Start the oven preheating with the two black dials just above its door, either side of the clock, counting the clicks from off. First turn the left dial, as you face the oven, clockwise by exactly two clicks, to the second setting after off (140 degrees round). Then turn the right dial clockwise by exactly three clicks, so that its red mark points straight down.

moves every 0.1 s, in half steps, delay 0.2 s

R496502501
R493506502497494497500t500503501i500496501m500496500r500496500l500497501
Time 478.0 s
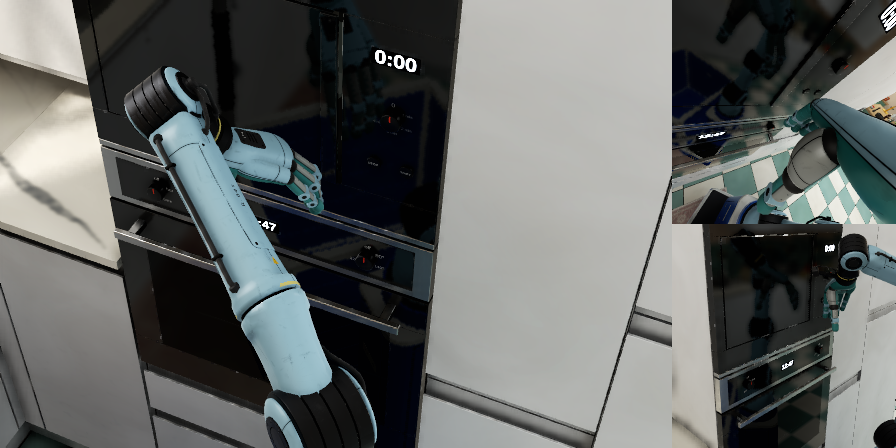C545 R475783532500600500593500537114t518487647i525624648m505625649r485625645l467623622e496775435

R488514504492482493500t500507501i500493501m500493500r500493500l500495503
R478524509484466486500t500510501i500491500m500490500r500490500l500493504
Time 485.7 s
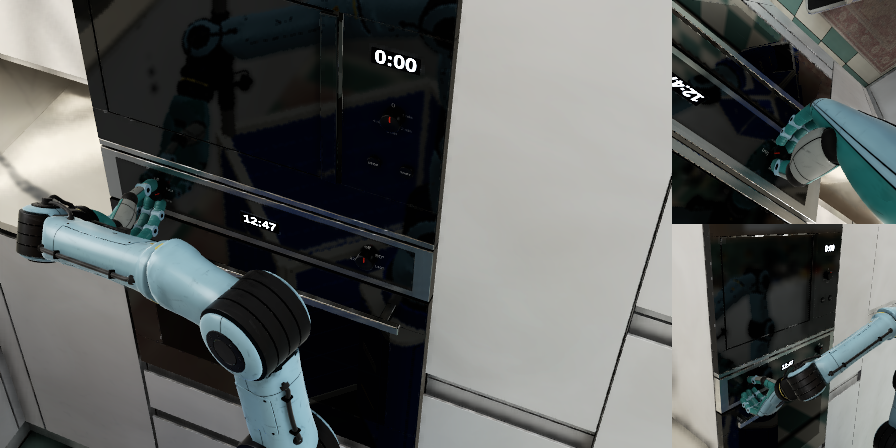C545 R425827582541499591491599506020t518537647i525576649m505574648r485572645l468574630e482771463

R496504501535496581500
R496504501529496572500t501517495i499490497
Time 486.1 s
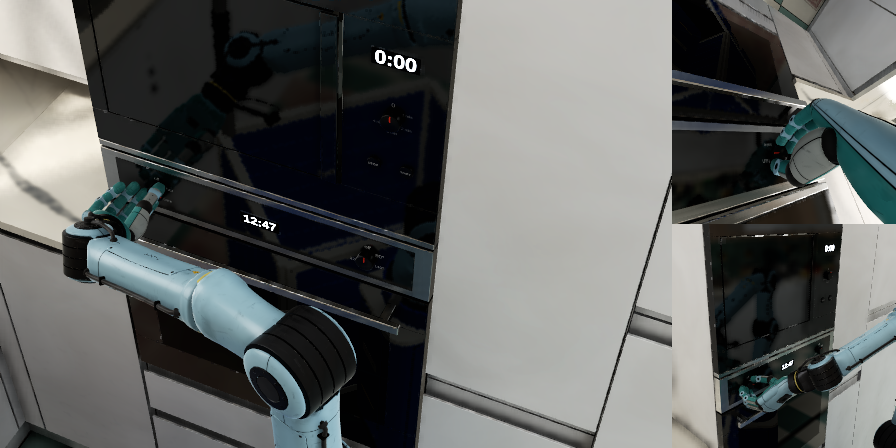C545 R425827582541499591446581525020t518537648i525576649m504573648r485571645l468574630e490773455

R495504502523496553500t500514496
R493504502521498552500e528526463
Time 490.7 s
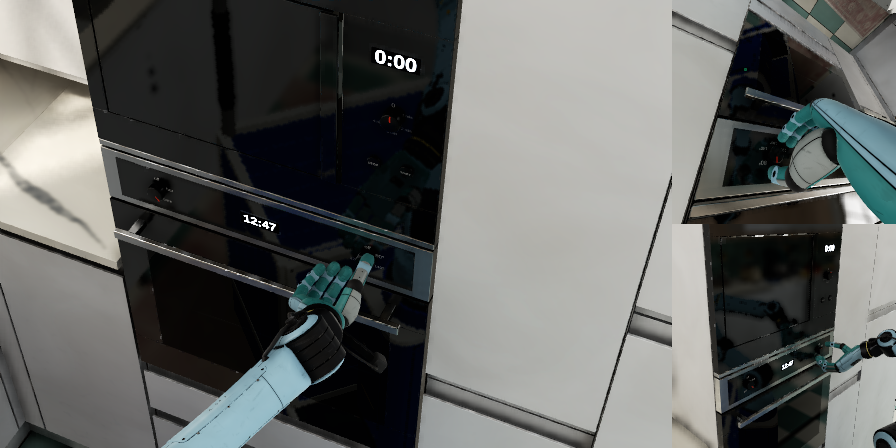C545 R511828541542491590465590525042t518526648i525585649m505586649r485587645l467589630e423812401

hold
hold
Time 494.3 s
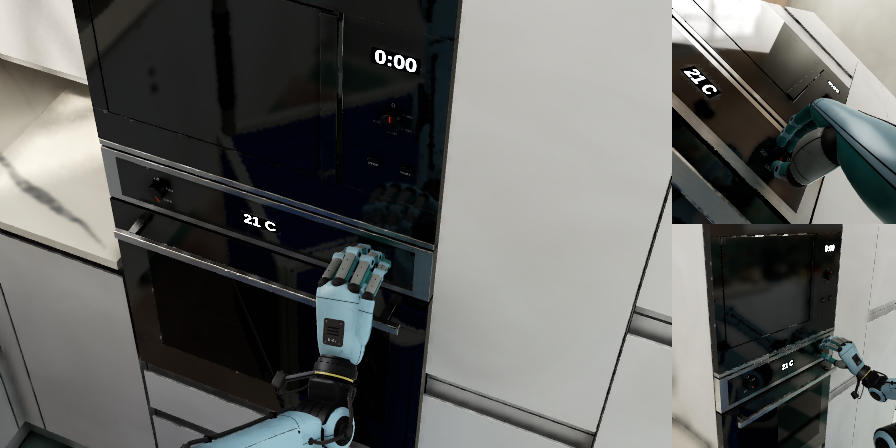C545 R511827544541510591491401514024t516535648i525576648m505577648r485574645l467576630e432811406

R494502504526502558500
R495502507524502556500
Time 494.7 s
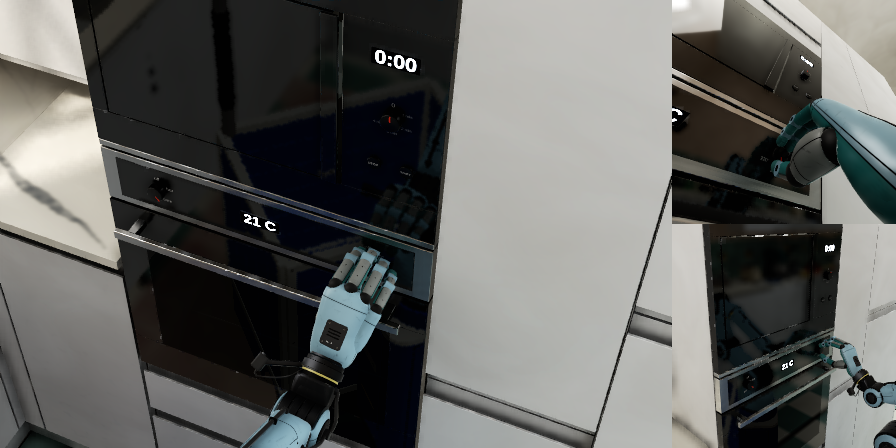C545 R511827544537509592522402501024t517535648i525576648m505577648r485574645l467576630e450812396

hold
hold
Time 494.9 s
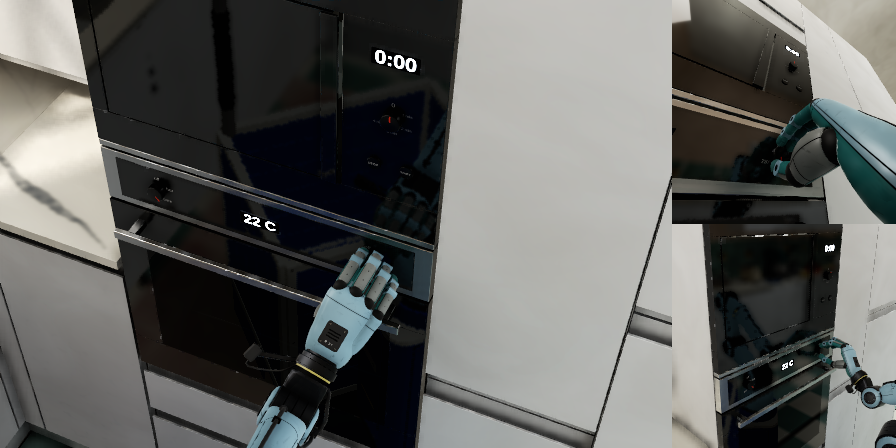C545 R511827544536509593536407495023t518536648i525576648m505577648r485574645l467576630e463811393

R494500504501500503500
Rt502506499i500498500
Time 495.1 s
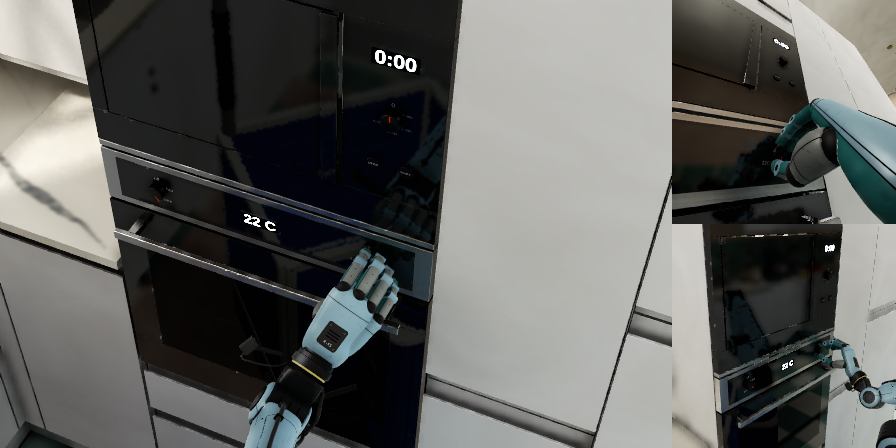C545 R511827544536509593545411491023t517536648i525576648m505577648r485574645l467576630e471810393

Rt502508498i500497499m500498500
Rt502507498r500499500l500499500
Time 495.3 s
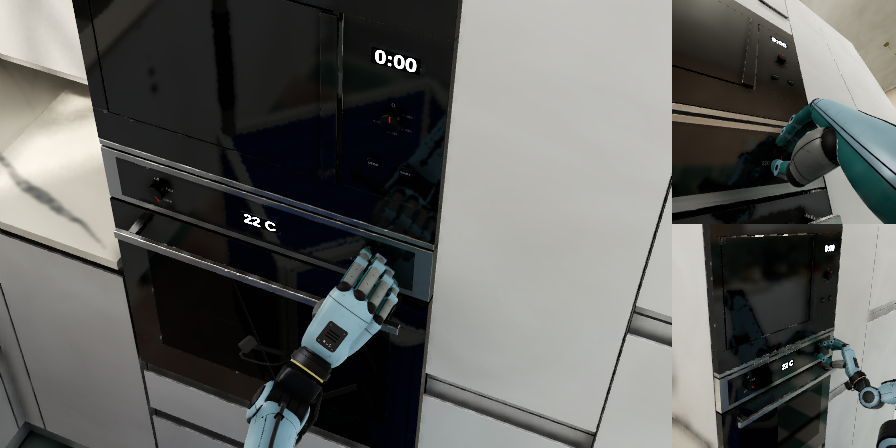C545 R511827544536509593546412491023t517536648i525576648m505577648r485574645l467576630e471810393

Rt501503500i500499500m500499500
R493500502t500499500i500501500m500501500r500501500l500501500
R488500493t500499500m500502500
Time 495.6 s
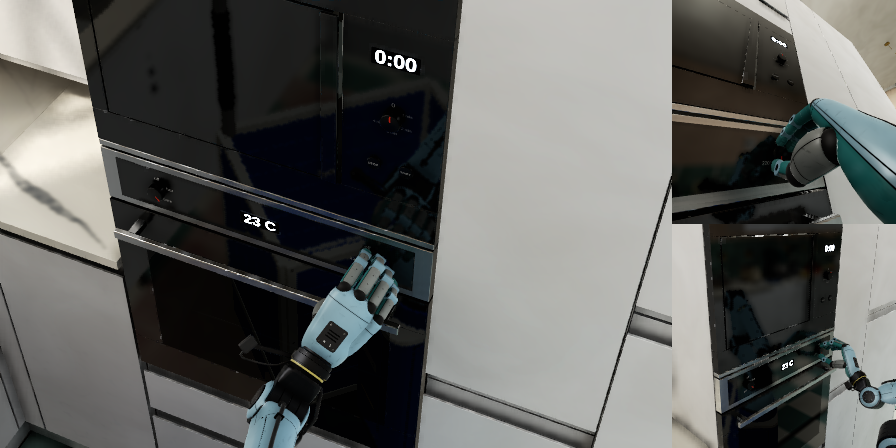C545 R511827544536509593546412491022t517537647i525576648m505576648r485573645l467575630e471810393

R483500483t500499500i500502500m500502500r500502500l500502500
R476490468503496499500t500499500m500502500r500502500l500502500e511558434
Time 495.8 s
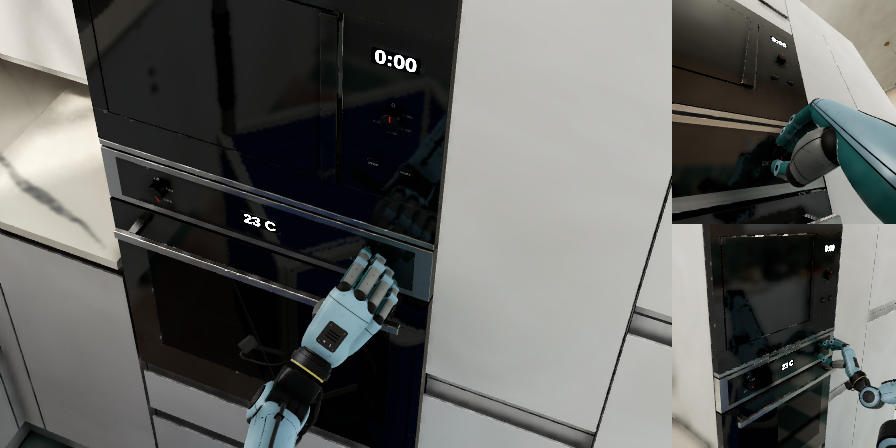C545 R511827543536509593546412491024t517535648i525577648m505577648r485574645l467576630e472810392

R468474459503492497500t501494500i500505500m500505500r500507500l500507500e509590410
R461442456505488491500t501491500i500509500m500508500r500511500l500511500e486600403
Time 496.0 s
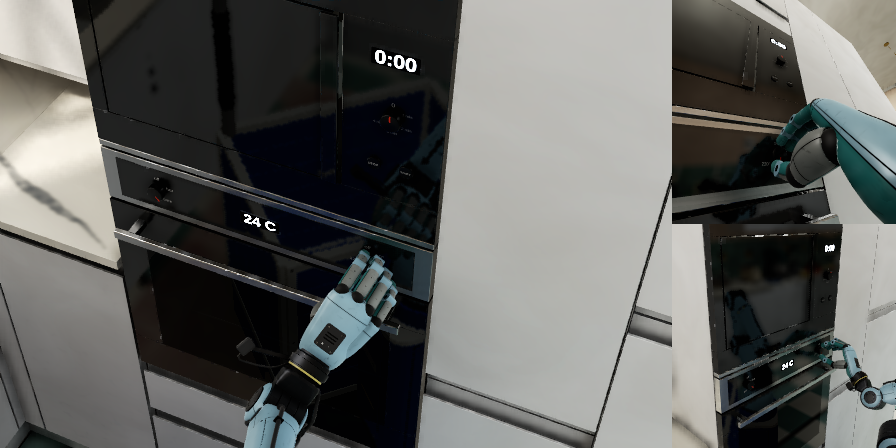C545 R510827541535508593546412490025t517535648i525578648m505578648r485575645l467577630e475813389

R457414461508486484500t501489501i500511501m500511501r500511500l500513500e453590413
R457408467509486482500t500489501i500512501m500511501r500512500l500512500
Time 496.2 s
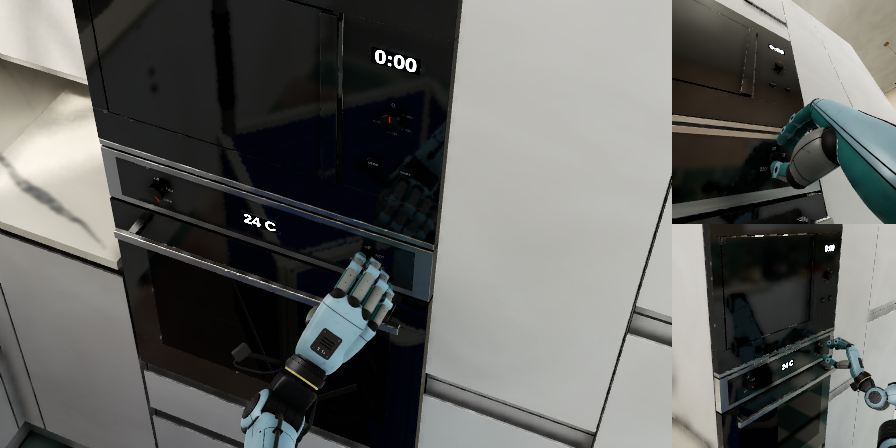C545 R508825538534507594546411490031t517532648i525581648m505581648r485579645l467581630e476816385

R462420471508488484500t500490500i500509500m500509500r500510500l500509500
R470448478i500504500
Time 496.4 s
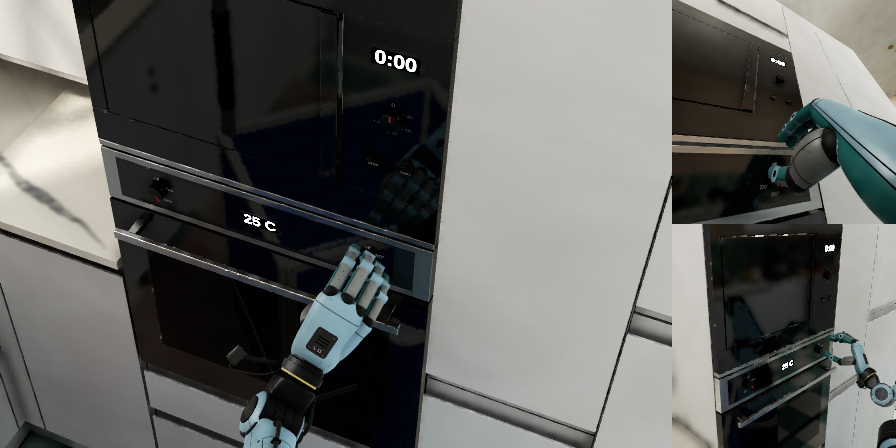C545 R505817535530503595542410490046t518525648i525589649m505588649r485587645l467590630e476823378

hold
hold
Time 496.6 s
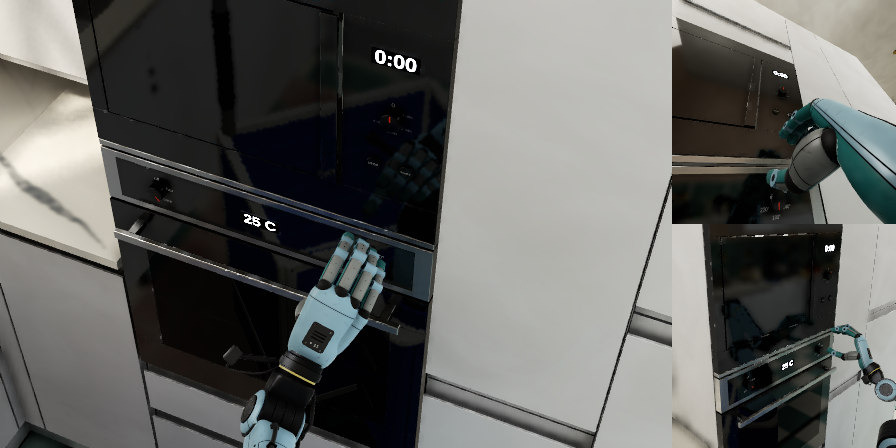C545 R502809532527500596537408489059t517518648i525595649m505594649r485595645l467597630e470829373

hold
hold
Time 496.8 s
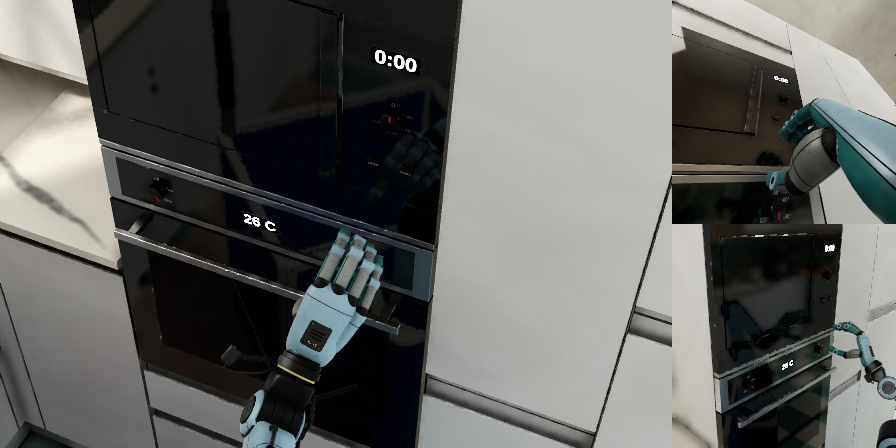C545 R502808532526499596537408489060t517517648i525595649m505595649r485595645l467597630e471830372

hold
hold
hold
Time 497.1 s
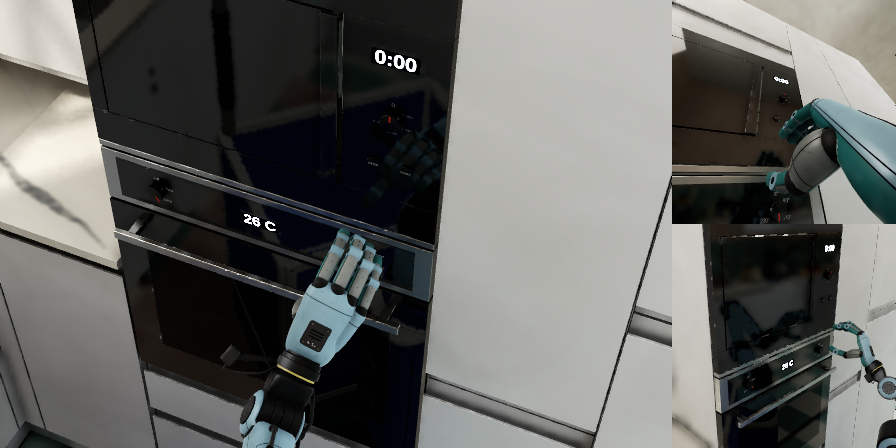C545 R502808532526499597537408489060t517517648i525595649m505595649r485595645l467597630e471830372

R489500502
hold
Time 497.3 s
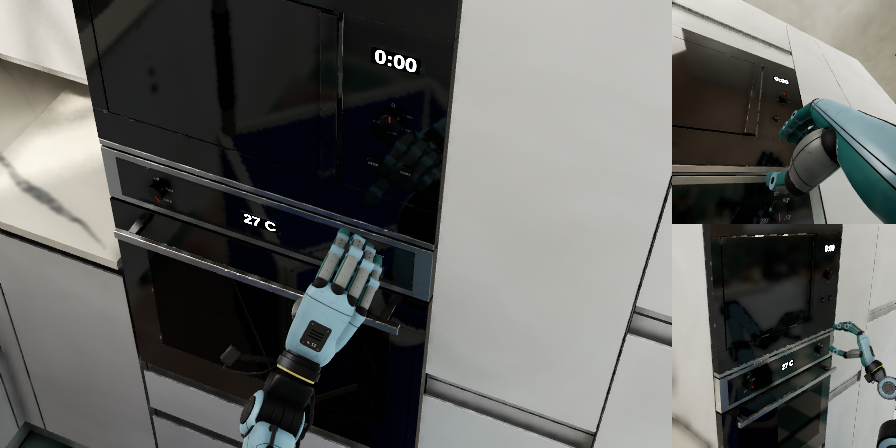C545 R502808532526499597537408489060t517517648i525595649m505595649r485595645l467597630e471830372

hold
hold
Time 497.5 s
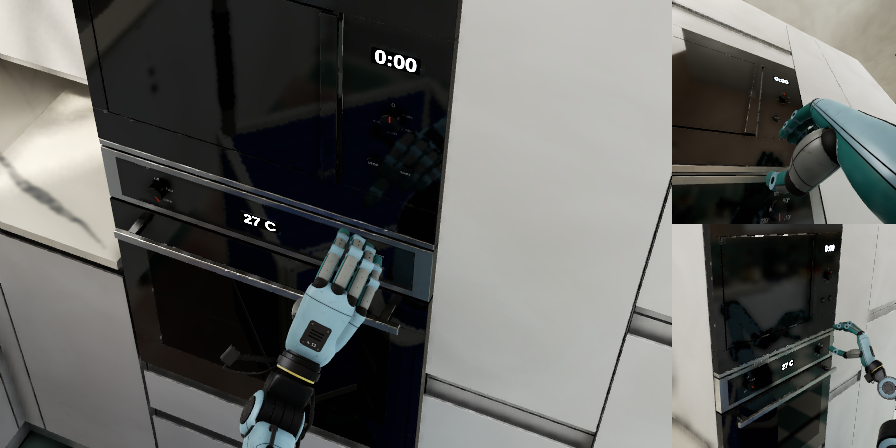C545 R502808532526499597537408489060t517517648i525595649m505595649r485595645l467597630e471830372

hold
hold
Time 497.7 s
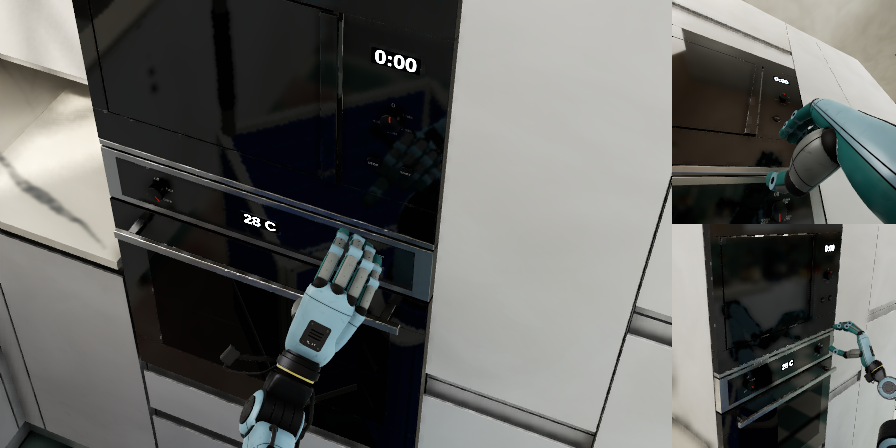C545 R502808532526499597537408489060t517517648i525595649m505595649r485595645l467597630e472830372

hold
hold
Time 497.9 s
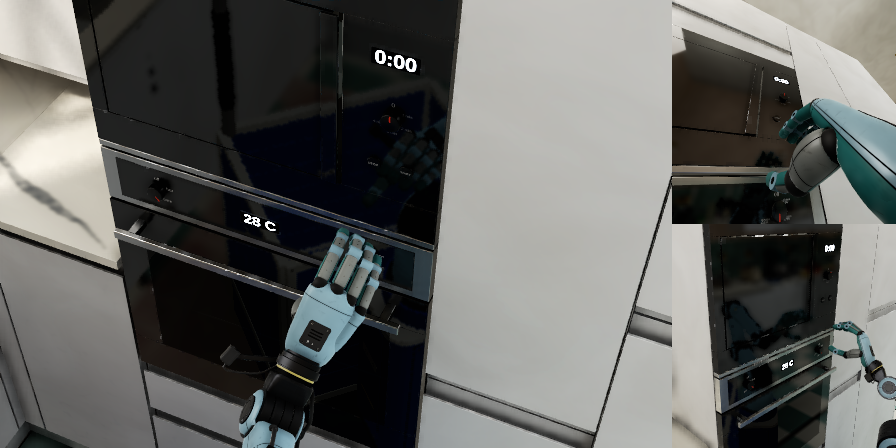C545 R502808532526499597537408489060t517517648i525595649m505595649r485595645l467597630e472830372

hold
hold
hold
